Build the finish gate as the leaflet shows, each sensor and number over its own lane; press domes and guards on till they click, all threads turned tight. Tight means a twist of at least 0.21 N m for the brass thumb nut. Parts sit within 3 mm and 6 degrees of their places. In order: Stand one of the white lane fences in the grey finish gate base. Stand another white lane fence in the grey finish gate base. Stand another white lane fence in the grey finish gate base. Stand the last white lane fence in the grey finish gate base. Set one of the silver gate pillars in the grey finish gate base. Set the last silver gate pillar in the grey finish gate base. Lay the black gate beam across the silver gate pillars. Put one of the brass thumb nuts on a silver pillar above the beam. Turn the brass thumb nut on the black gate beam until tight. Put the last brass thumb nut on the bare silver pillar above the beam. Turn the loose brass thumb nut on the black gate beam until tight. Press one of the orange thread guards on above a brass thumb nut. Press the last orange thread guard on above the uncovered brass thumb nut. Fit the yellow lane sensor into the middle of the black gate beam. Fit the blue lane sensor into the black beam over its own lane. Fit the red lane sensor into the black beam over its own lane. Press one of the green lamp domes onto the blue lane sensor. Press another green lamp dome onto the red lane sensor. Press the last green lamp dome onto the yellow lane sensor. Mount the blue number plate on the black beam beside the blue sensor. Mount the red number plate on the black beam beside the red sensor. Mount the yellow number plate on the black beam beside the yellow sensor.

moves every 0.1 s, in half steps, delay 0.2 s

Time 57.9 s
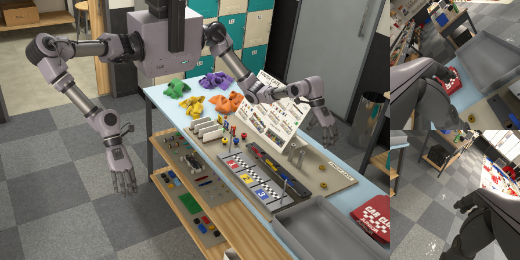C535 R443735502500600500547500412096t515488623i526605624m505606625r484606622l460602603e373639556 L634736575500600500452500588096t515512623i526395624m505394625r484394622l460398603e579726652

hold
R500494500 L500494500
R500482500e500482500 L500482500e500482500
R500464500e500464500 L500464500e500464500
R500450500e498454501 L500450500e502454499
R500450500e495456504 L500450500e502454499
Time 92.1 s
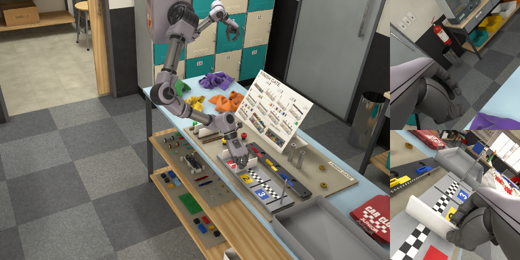C535 R561789593508600496552493415005t515537624i521557626m505556625r488543556l472540550e470708610 L568726826500600500403500477017t515469624i522438626m505437625r489460566l473462559e480726806

Rt500495500i501506500m500506500
Rt500494501i501506500r500498504l500499504
Rt500496500r500497506l500499505
Rt500499500m500502500r500497507l500499504
R499484498r500499506l500499504
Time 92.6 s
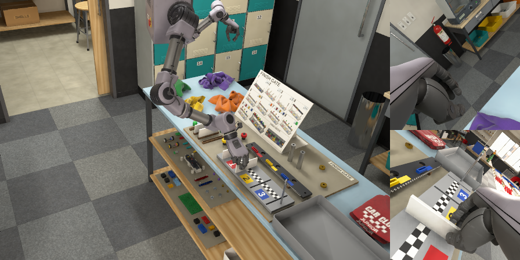C535 R561789593508600497552493415015t515532624i522562626m505561625r488542558l472540553e470708610 L568726826500600500403500477017t515469624i522438626m505437625r489460566l473462559e480726806

R499456498l500499504
R503430503500496500500l500499504
R510414512500490500500l500499502
R524430537501472502500
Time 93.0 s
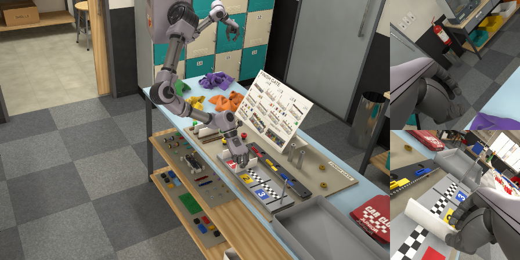C535 R561783593508600496552493415016t515532624i522563626m505562625r489540565l473538558e471700603 L568726826500600500403500478017t515469624i522438626m505437625r489460566l473462559e480726806

R543468568500444503500
R555500592501428504500
R559508599500422503500
R559508599501418502500
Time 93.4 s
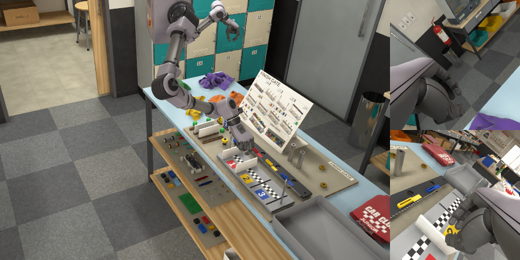C535 R569772606507600499579494439016t515532624i522563626m505562625r489540566l473538559e473696598 L567726826500600500403500477017t515469624i522438626m505437625r489460566l473462559e480726806

R553510602501414502500
R541508600500410500500
R523508597500408500500
R506508595498404501500
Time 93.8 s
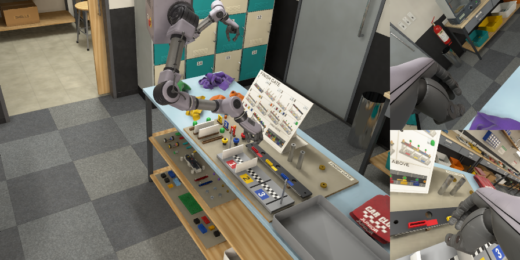C535 R579774625505600502599496488016t515532624i522563626m505562625r489540566l473538559e476707607 L568726826500600500403500477017t515469624i522438626m505437625r489460566l473462559e480726806

R492508592500404503500
R475508587500406503500
R461510584500404503500
R443510578501404502500
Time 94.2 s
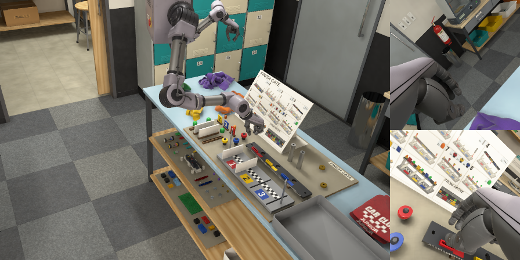C535 R579776645502600502584497555016t515532624i522563626m505562625r489540566l473538559e482711610 L568726826500600500403500477017t515469624i522438626m505437625r489460566l473462559e481726806

R428508573501408502500
R410508564498410501500
R404510557500416500500
R396510550500418503500
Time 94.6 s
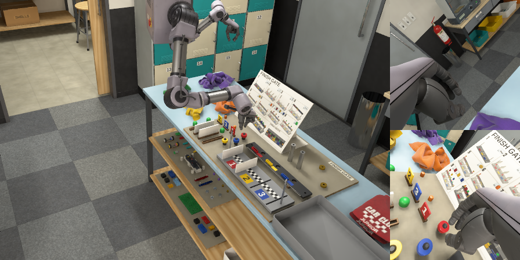C535 R565778661500600501530499595016t515532624i522563626m505562625r489540566l473538559e483716616 L568726826500600500403500477017t515469624i522438626m505437625r489460566l473462559e480726806

R394508549500420503500
R410512543498430501500
R431520533498446501500
R457520521500468503500
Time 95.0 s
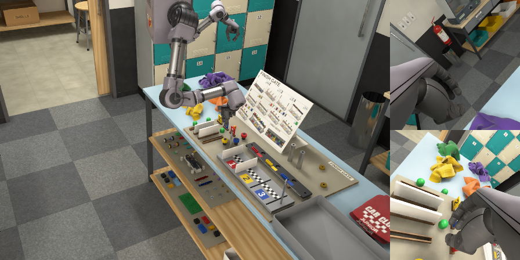C535 R543780671501600500471500596016t515532624i522563626m505562625r489540566l473538559e475723631 L568726826500600500403500477017t515469624i522438626m505437625r489460566l473462559e480726806

R481512508500486503500
hold
R500500500
hold
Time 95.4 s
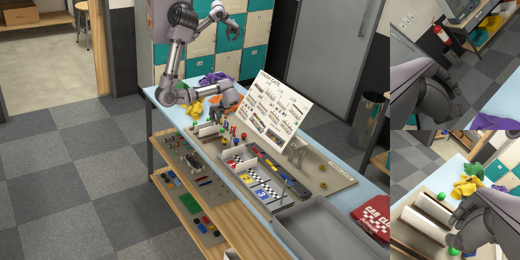C535 R536783675501600500452500588016t515532624i522563626m505562625r489540566l473538559e473726639 L568726826500600500403500477017t515469624i522438626m505437625r489460566l473462559e480726806

R500510500
R500526500
R498536501
R498538501
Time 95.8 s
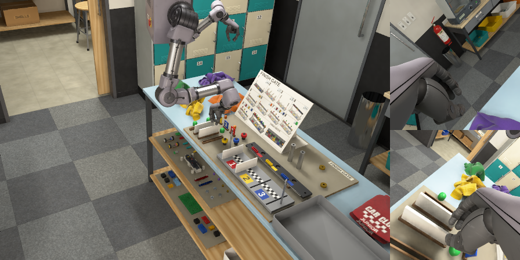C535 R536784675500600500453500588016t515532624i522563626m505562625r489540566l473538559e473726641 L568726826500600500403500477017t515469624i522438626m505437625r489460566l473462559e480726806

R500530500
R500514500
hold
hold
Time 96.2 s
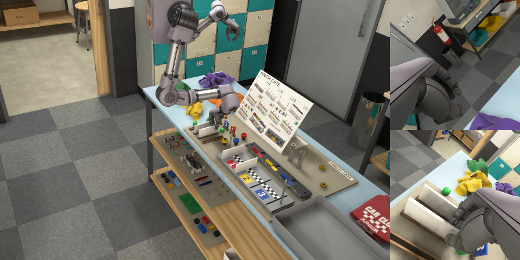C535 R536791675500600500453500588016t515532624i522563626m505562625r489540566l473538559e473727643 L568726826500600500403500477017t515469624i522438626m505437625r489460566l473462559e480726806

hold
Rt500502500i500496499m500497500
Rt500504500i499494499m500496500
Ri500495500m500496500
Rt500503500i500496500m500495500
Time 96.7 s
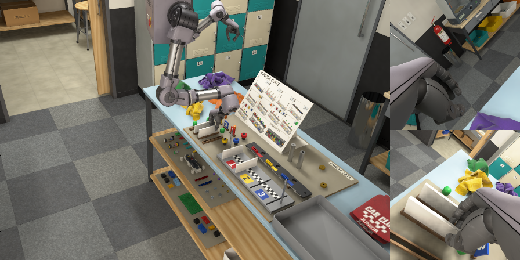C535 R536791675500600500453500588013t515533624i522561625m505561625r489540566l473538559e473727643 L568726826500600500403500477017t515469624i522438626m505437625r489460566l473462559e480726806

Rt500503500i500496500m500495500
Rt500503500i500495500m500495500
Rt500499500i500496500m500495500
Rt500503499i500499499m500499499
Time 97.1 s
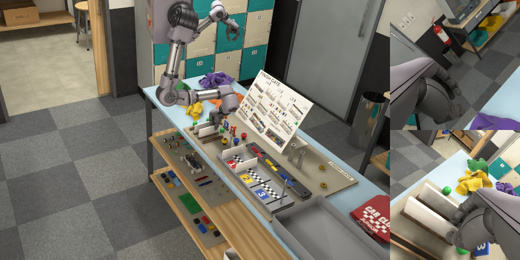C535 R536791675500600500453500588004t515536624i521555625m505555625r489540566l473538559e473727643 L568726826500600500403500477017t515469624i522438626m505437625r489460566l473462559e480726806

Rt501510497i500497499m500497498r500500499l500500499
Rt502518494i500495498m500495497r500500497l500500497
R500490500t502517494i499493497m500493496
R500472500t502516494i499491496m500492496r500500497l500500498
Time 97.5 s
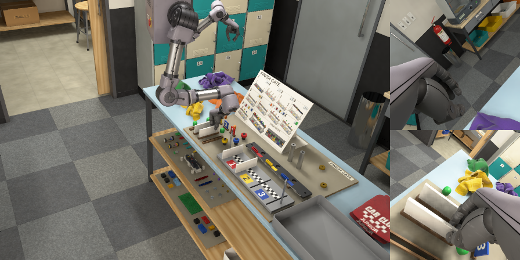C535 R536791675500600500453500588002t515538624i521554625m505554625r489540564l473538558e473727643 L568726826500600500403500477017t515469624i522438626m505437625r489460566l473462559e480726806

R500458500r500500497l500500498
R500456500l500500498
R502466499r500500497l500500498
hold
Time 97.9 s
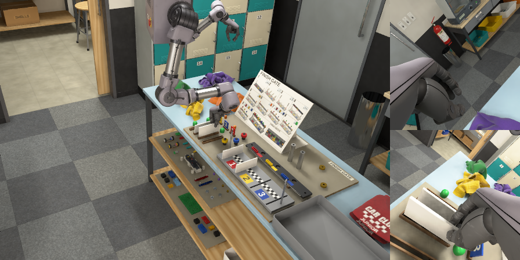C535 R535785675500600500453500588001t515538624i521554625m505554625r489540561l473538556e472726640 L568726826500600500403500477017t515469624i522438626m505437625r489460566l473462559e480726806

R500498500r500501497l500501498
hold
hold
Rr500501499l500501498
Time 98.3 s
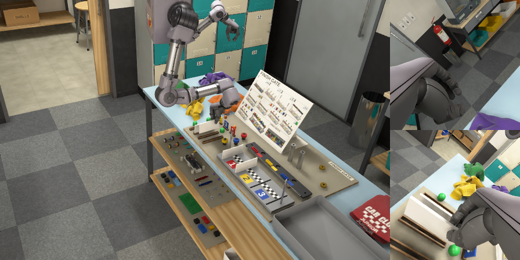C535 R536782675500600500453500588001t515538624i521554625m505554625r488541557l473539553e472726639 L568726826500600500403500477017t515469624i522438626m505437625r489460566l473462559e480726806

R506498498500502500500
R531494487498512501500
R560488472498524501500r500502499l500501499
R587482460498534501500
R597480453498540501500
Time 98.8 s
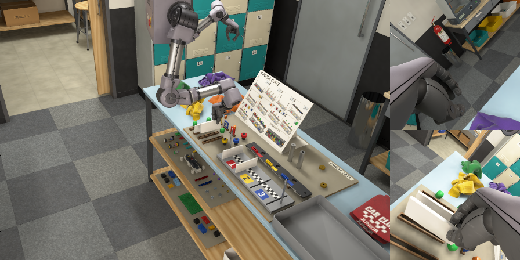C535 R544780671499600499463501593001t515538624i521554625m505554625r488543556l472540551e478725633 L568726826500600500403500477017t515469624i522438626m505437625r489460566l473462559e480726806

R606480451498542501500
R603480451498542501500
R604480450499544498500
R605480447499546498500
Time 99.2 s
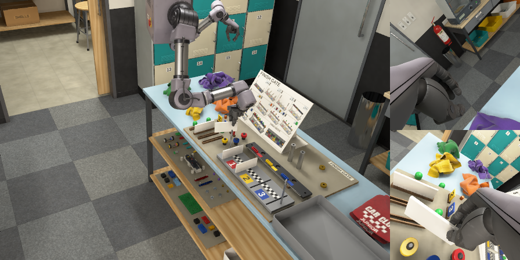C535 R563777662497600498489502599001t515538624i521554625m505554625r488543555l472540550e493719621 L568726826500600500403500477017t515469624i522438626m505437625r489460566l473462559e480726806

R597482441498550501500
R590482430497556503500
R576482416497566503500
R561484405498572501500
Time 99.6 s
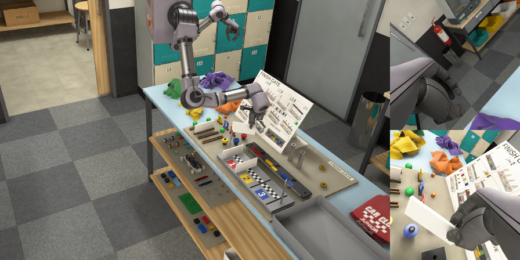C535 R587772647494600498532504595001t515538624i521554625m505554625r488544555l472540550e504713614 L568726826500600500403500477017t515469624i522438626m505437625r489460566l473462559e480726806

R542488390497582503500
R526490386498586504500
R509494384500586503500
R497496384500586503500
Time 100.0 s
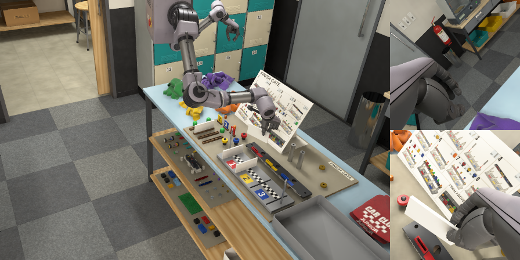C535 R595769624491600502580506559001t515538624i521554625m505554625r488544555l472540550e504701601 L568726826500600500403500478017t515469624i522438626m505437625r489460566l473462559e480726806

R487498384500586503500
R477502385500588503500
R467510388501590504500
R459516391503592503500
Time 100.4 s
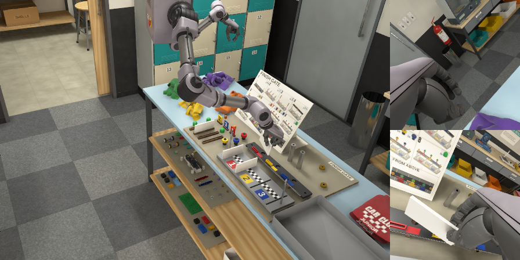C535 R592769599491599509600509499001t515538624i521554625m505554625r488544555l472540550e498687591 L568726826500600500403500478017t515469624i522438626m505437625r489460566l473462559e480726806

R450520393503592503500
R442524399503588503500
R437528399501590502500
R438534406501584502500
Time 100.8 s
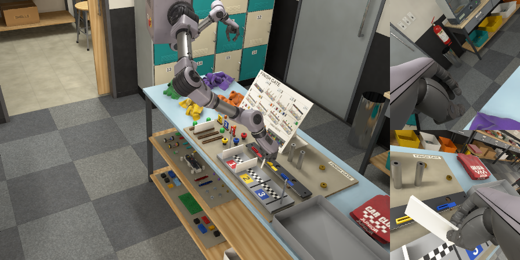C535 R584772580496599516582512444001t515538624i521554625m505554625r488544555l472540550e494680587 L568726826500600500403500478017t515469624i522438626m505437625r489460566l473462559e480726806

R458546439501556502500
R481556474500526500500
R493542498
hold
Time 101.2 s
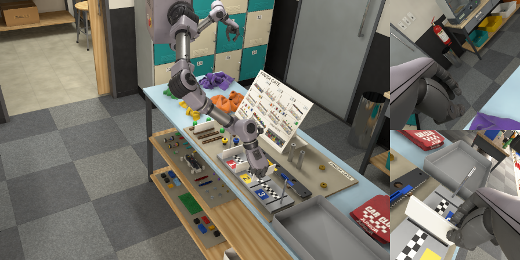C535 R575783566503598518551514415001t515538624i521554625m505554625r488544555l472540550e491689592 L568726826500600500403500477017t515469624i522438626m505437625r489460566l473462559e480726806

hold
hold
R498502501
hold
